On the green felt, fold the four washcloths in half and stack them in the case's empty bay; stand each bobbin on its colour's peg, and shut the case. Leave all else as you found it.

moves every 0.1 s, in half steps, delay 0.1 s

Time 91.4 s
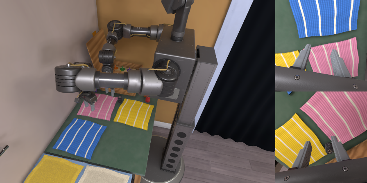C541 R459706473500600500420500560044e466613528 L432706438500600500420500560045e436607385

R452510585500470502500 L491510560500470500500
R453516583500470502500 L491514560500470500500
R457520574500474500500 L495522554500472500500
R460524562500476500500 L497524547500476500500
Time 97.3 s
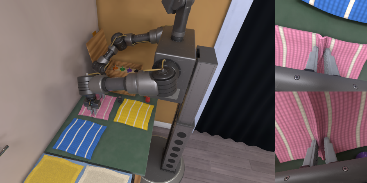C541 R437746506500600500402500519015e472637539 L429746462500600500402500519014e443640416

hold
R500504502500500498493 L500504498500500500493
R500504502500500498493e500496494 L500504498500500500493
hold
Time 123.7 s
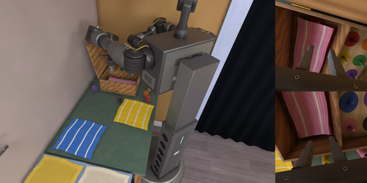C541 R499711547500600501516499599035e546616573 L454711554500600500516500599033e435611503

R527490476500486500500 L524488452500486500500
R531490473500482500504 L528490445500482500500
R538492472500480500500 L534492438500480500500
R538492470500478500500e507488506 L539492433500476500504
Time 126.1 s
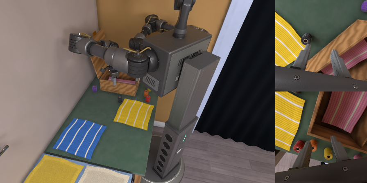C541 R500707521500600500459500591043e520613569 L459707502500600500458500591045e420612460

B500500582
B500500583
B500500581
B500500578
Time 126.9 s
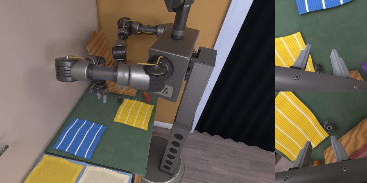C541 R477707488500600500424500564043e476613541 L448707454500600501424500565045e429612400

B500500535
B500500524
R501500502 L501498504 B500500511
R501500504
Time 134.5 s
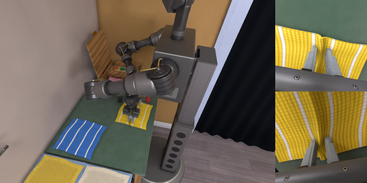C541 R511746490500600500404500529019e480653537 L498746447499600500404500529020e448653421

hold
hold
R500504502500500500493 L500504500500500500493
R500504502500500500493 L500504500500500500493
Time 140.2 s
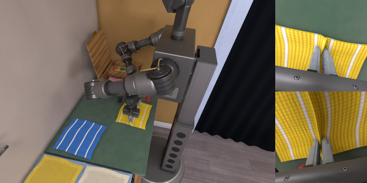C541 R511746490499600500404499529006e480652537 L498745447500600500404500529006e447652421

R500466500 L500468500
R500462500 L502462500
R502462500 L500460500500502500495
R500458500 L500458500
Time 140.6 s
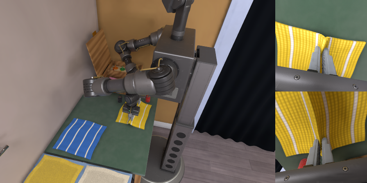C541 R511739490500600500404500529006e477647536 L498739447500600500404500529006e446647424

R498454500 L498454500
R496450499 L496450499e490450522
R496446499e475434475 L494446500e490432533
R494442499e473418467 L494442499e491418537
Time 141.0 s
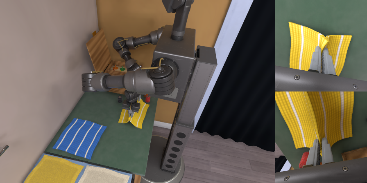C541 R511730490499600500404499529006e473638533 L497730447500600500404499529004e444638428

R494440500500502500500e476418471 L494442499e491420529
R494442499 L492442498e492434515
R492444498 L490444500500502500500e492440506
R486444497500502498500 L482442500
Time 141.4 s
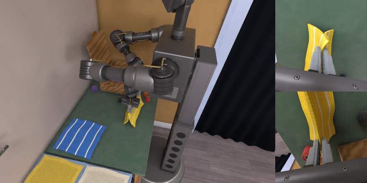C541 R509719490499600500404499530006e470624529 L496719447499600501404499529004e443624432

R480442497502504499500 L474442498500504500500
R473442493500508500500 L462442497498508500500
R466442489500510500500 L451442496498510500500
R460444488500512500500 L440444493500512500500
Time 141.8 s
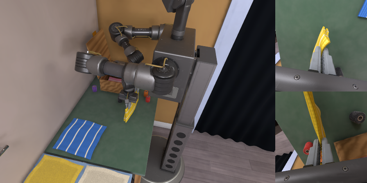C541 R505708489499600500406499533006e469611530 L491708446499600500406499533004e439611426

R456446487500514500500 L434446494500514500500
R454452485500516500500 L432454493500516500500
R453458482500516500500 L432458493500516500500
R455466481500516500500 L432466493500518500500
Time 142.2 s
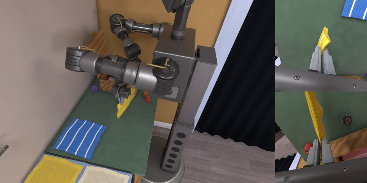C541 R497698486500600500409500542006e470600532 L478698445500600500409500542004e435600410

R454470478500518500500 L428470492500520500500e495464429
R450474475500522500500 L424474491500522500500
R449476473500524500500 L418476490500524500500
R446476468500528500500 L412476490500526500500
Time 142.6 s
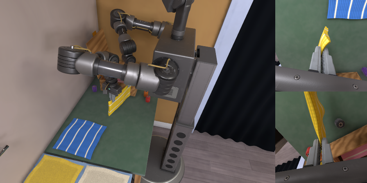C541 R488692482500600500415500553006e470595532 L464692444500600500415500553004e435594397

R445478464500528500500 L407478491500528502500
R446480462500530500500 L409480492500530502500
R446482462500528502500 L411482492500530502500
R447482464500528502500e501484469 L415482493500530500500e506482477
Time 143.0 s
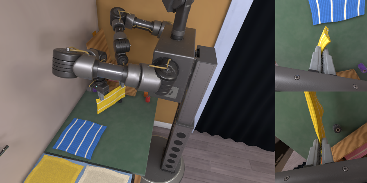C541 R477688475500600500427500568006e470593528 L447688442500600500426500568004e436592388

R449484465500528500500 L419482494500528500500
R451484465500526500500 L425484496500528502500
R455486466500524500500 L433486496500524502500
R462488472500518502500 L445488497500520502500
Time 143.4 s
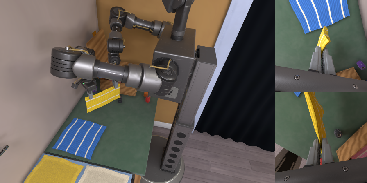C541 R468685468500600500440500580006e470591522 L431685441500600500440500580004e436589386

R468490478500516502500 L455490499500516500500
R483494487 L475494500500510500500
R495498497500504500500
R500500500 L500500500
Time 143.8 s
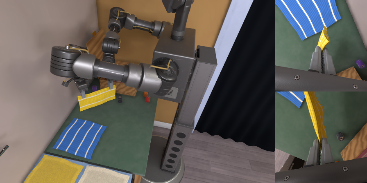C541 R462683464500600500447499585006e470591519 L424683440500600500447500585004e437588386

hold
L500500500500502500500
hold
hold
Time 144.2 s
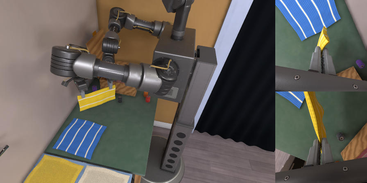C541 R462683464500600500447500585006e470591519 L424683440500600500448500585004e437588386

hold
hold
B500500496
B500500487
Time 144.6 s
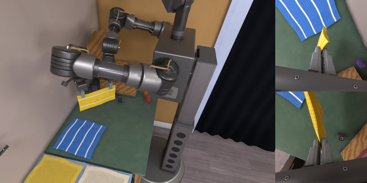C541 R462683464500600500447500585006e470591520 L424683440500600500448500585004e436588386

B500500474
B500500461
L500500506 B500500449
R502500507 B500500440
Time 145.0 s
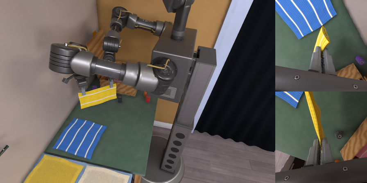C541 R463683472500600501454499589006e478591528 L423683451500600501455499589004e430588399

B500500432
R501498502500502500500 L501498502 B500500426
R502498500 B500500421
B500500417
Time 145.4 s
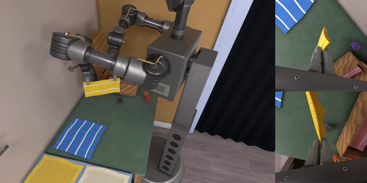C541 R469683491500600501473499596006e495591545 L426683479500600501473500596004e422588428

B500500417
B500500418
B500500422
B500500428
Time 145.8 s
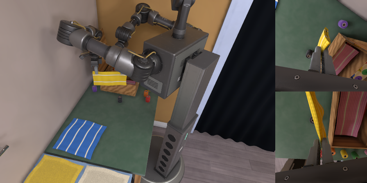C541 R481683512500600500497500600006e518591558 L436683511500600500496500600004e421588461

B500500436
B500500445
R499500498 L499500498 B500500455
L499500498 B500500467
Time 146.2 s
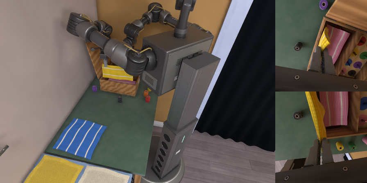C541 R493683526500600500514500599006e536591563 L449683532500600500514500599004e424588484

L499500496 B500500479
L497500495
R497500495
hold
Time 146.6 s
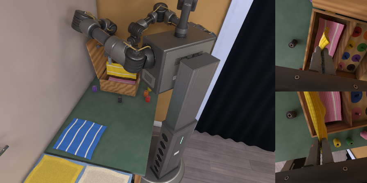C541 R497683529500600500519500598006e540591564 L453683538500600500519500598004e425588489

hold
R502498500500498500500
hold
hold
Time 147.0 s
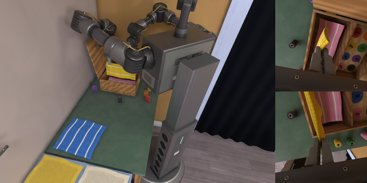C541 R496683528500600501519499598006e540591564 L452683537500600500519500598004e425588488

R500500500
hold
hold
hold
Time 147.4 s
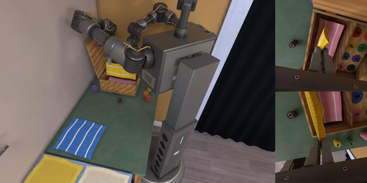C541 R496683528500600501518499598006e540591564 L452683537500600500519500598004e425588488

hold
hold
hold
hold
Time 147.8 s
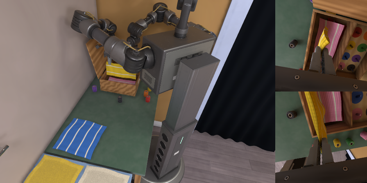C541 R497683529500600500518499598006e540591564 L452683537500600500519500598004e425588488

hold
hold
hold
hold
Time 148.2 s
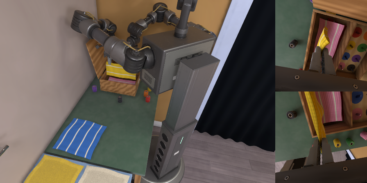C541 R496683529500600500518499598006e540591564 L452683537500600500519500598004e425588488

hold
R494504499500502500500 L494504499
R486510497 L486510499500502500500
R481516495500502500500 L480516497
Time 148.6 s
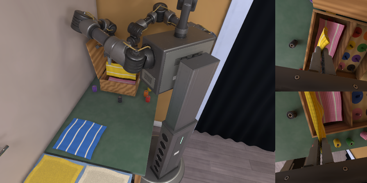C541 R496684528500600500519500598006e539591563 L452684537500600500519500598004e425589488

R479520495500502500500 L478518497
R481522495 L481522495500502502500
R485526494 L485524494
R492532492 L491532494
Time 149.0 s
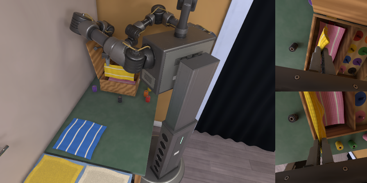C541 R492688527500600500520500598006e536595561 L448688536500600500520500598004e423592487

R498540491 L496540493
R500548490 L498550491
R498554491 L499554489
R499556489 L499556489
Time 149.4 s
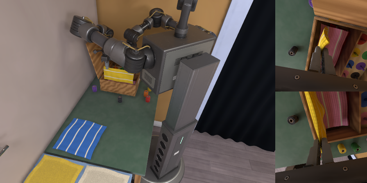C541 R491696526500600500520499598006e534602560 L447696535500600500520500598004e422598488

R499552489 L498552491
R500548492 L498546491
R500542492e491528494 L500542492
R500538494e494524492 L498538491e496518499
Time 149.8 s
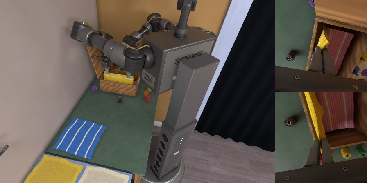C541 R491706524500600500520500598006e532609558 L447705533500600500520500598004e422604488

R498534493e497532495 L500536494e498522501
R500532494e500540498 L499530496
R501528496e504536501 L500528498
R501524502e507524504 L501522502
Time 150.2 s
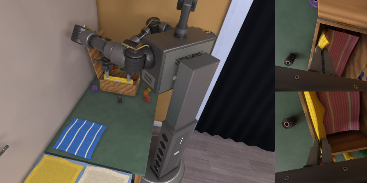C541 R490712523500600500520500598006e532616557 L446712532500600500520500598004e422608488

R503518511 L504518509
R506516518 L504516517
R506516524 L504516524
R506518526 L506518526
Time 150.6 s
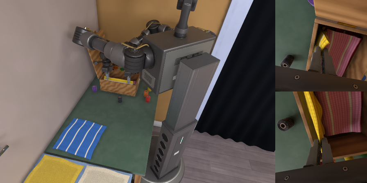C541 R491716525500600501520499598006e533618559 L447716534500600500520500598004e424611491

R505522528 L507522529
R507524529 L507524531
R507526531e518526517 L506526532
R507526531e524532520 L507526531
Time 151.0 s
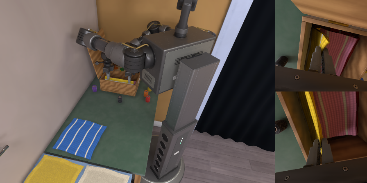C541 R492720530500600500520499598006e536621561 L448720540500600500520500598004e428615496

R506526532e522532518 L506524532
R508524535 L506522532
R508522533 L508522535502500499500
R508522533502500499500 L508522533504500499500
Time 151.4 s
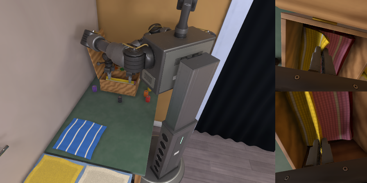C541 R493725537500600500520500598006e539626564 L449725546500600500520500598004e433619500

R508520535504500499500 L508520533
R506518532 L507520531504500499500
R507516531504500501500 L505516530504502499500
R506514526504500499500 L505514528506502500500
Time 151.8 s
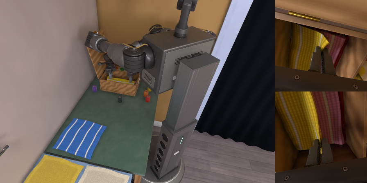C541 R494729542501600502520498598006e540628565 L451729551501600502520498598004e436622503

R506512524504500499500 L506512526
R507510522504500499500 L505510522504500501500
R504510524 L505508522
R505508522502500499500 L505508522504500499500
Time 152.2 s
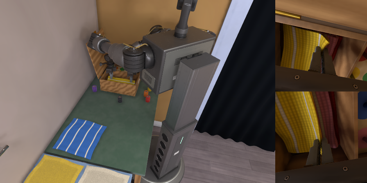C541 R496731548501600505520495598006e542629566 L452731557501600505520495598004e440625506

R505508520502502499500 L503508519
R504506516 L502506515
R501504511502500500500 L503506513502500500500
R500502506
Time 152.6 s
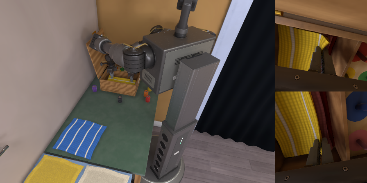C541 R496733551502600506520494598006e542630567 L452733560501600506520494598004e442627507

hold
hold
hold
R502502500504500499500 L501500502502500499500
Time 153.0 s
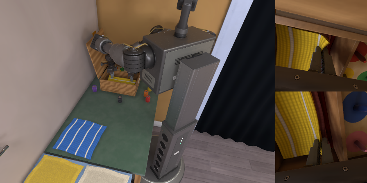C541 R496733552501600506520493598006e542630567 L452733561501600507520493598004e443627507

R503502503 L503502503504500499500
R505504505506500500500 L503504505506500500500
R505502505504500499500 L503504505506500500500
hold
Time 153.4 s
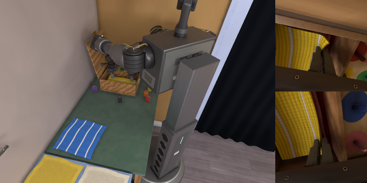C541 R497734553502600510520490597006e542630566 L453734562502600510520490598004e441628506

hold
hold
L500500500500500500510
L500500500500500500504
R500500500500500500506 L500500500500502500504
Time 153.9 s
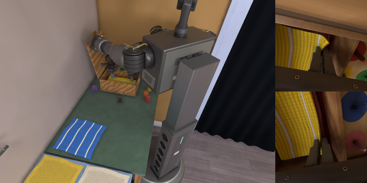C541 R497734553502599510520490597006e542630566 L453734562502599510519490598014e441628506

L500498498
hold
hold
R500500498500500500506 L500500500500500500506
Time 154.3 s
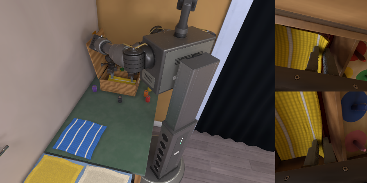C541 R497734553502599510520490597012e542630566 L453734562502599510520490597012e441627506

R500498498
hold
hold
R500496500 L500494498
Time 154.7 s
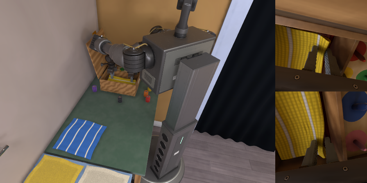C541 R497734553502599510520490597018e542630566 L453734562502599510520490597018e441628506

R500490498 L501488496
R499478496498500501504 L499476496498500501503
R500466494496500501500e503472511 L499468496496498501500
R499458496494500500505 L499458496494498500505
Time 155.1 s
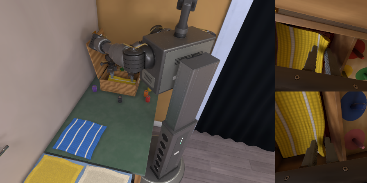C541 R497730552502600509520491598021e542628567 L453730561501600509520491598021e440625506

R499456496494500500500 L501456494492500500500
R499458496494500500500 L499458496493500502500
R500464494493500502500 L499464496493500502500
R501474496 L501474496
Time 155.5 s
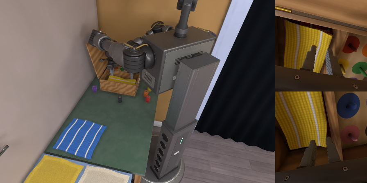C541 R497722551501600505520495598023e544622570 L453722560500600504520496598023e440619507

hold
R500498500500500500503 L500496498500500500503
L498500500
hold
